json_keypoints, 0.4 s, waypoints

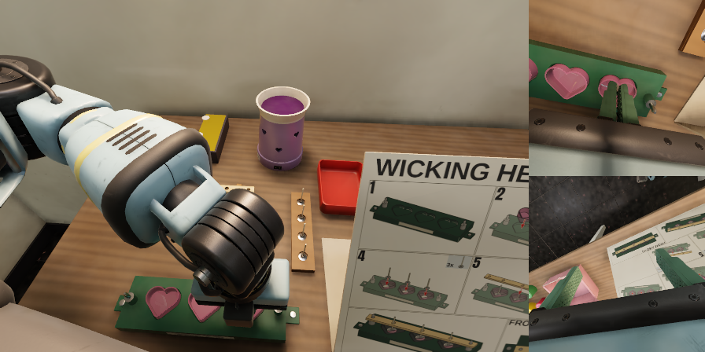R 301 -407 310, 0 0 -100, 0 100 0, 110. L 316 79 29, 1 0 -100, 21 -98 0, 4. Base. Head 16 48. Camera 211 22 451, 64 18 -74, 27 -96 0
{"right": {"points": [301.0, -407.0, 429.7, 301.3, -472.0, 309.7, 301.4, -342.0, 309.7]}, "left": {"points": [315.2, 79.1, 149.3, 318.6, 67.2, 29.4, 313.4, 90.6, 29.3]}, "base": [0.0, 0.0, 0.000], "head": [0.277, 0.837]}

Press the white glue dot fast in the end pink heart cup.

{"right": {"points": [301.3, -407.1, 429.6, 301.5, -472.1, 309.6, 301.6, -342.1, 309.6]}, "left": {"points": [325.8, 86.4, 180.0, 329.5, 73.1, 60.0, 323.5, 99.4, 60.0]}, "base": [0.1, -0.1, 0.000]}
